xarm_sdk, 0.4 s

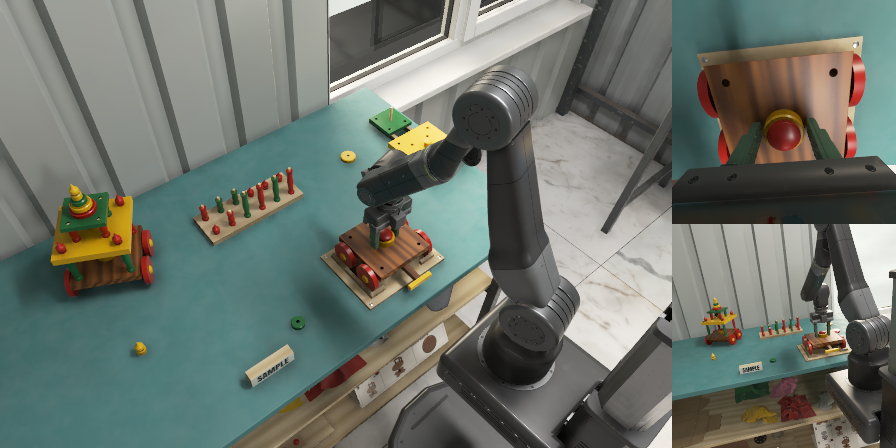R 458 12 91, 0 0 -100, -6 -100 -1, 56. Base. Camera -104 663 1131, 49 -43 -76, -66 -75 0
arm.set_servo_cartesian([458.0, 12.1, 90.6, -179.7, -0.1, -3.5])
arm.set_gripper_position(433)
base.move(0.0, 0.0, 0.0)

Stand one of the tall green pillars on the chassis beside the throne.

arm.set_servo_cartesian([458.1, 11.6, 100.1, -179.7, -0.1, -3.5])
arm.set_gripper_position(456)
base.move(0.1, 0.0, 0.0)
